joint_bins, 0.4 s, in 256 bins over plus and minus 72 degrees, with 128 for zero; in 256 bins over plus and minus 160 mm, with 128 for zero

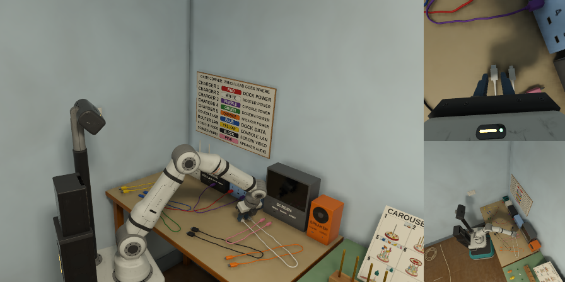R joints 10 29 96 29 63 -116, 601 -2 25, 0 44 -90, 100 1 0, 28. Torso joints 282. Base. Camera -265 -1194 970, 46 81 -36, 87 -49 3

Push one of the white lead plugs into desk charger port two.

128 129 129 129 126 127 64 128 128 128 128
